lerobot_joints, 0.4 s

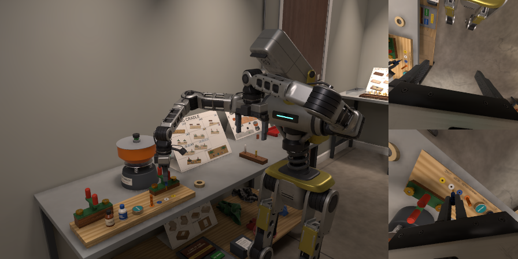R joints 96 65 -113 94 91 -73 68, 447 -372 143, 0 0 -100, 64 77 0, 11. L joints 116 8 -79 106 -61 96 -78, 277 -37 391, 0 0 -100, 0 100 0, 110. Torso joints 475. Base. Camera 1159 660 773, -62 -72 -31, -75 66 -3
{"right_j1.pos": 96.5, "right_j2.pos": 64.8, "right_j3.pos": -113.0, "right_j4.pos": 93.9, "right_j5.pos": 91.3, "right_j6.pos": -72.5, "right_j7.pos": 68.5, "right_grip.pos": 10, "left_j1.pos": 115.8, "left_j2.pos": 8.4, "left_j3.pos": -79.3, "left_j4.pos": 106.0, "left_j5.pos": -61.3, "left_j6.pos": 95.7, "left_j7.pos": -78.4, "left_grip.pos": 100, "t1.pos": 474.7, "forward.pos": 0.0, "left.pos": 0.0, "turn_left.pos": 0.0}

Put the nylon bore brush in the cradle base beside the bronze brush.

{"right_j1.pos": 96.6, "right_j2.pos": 65.0, "right_j3.pos": -113.0, "right_j4.pos": 94.2, "right_j5.pos": 91.2, "right_j6.pos": -72.5, "right_j7.pos": 68.6, "right_grip.pos": 0, "left_j1.pos": 115.9, "left_j2.pos": 8.4, "left_j3.pos": -79.3, "left_j4.pos": 106.1, "left_j5.pos": -61.3, "left_j6.pos": 95.7, "left_j7.pos": -78.2, "left_grip.pos": 100, "t1.pos": 474.8, "forward.pos": 43.7, "left.pos": 0.0, "turn_left.pos": 0.0}
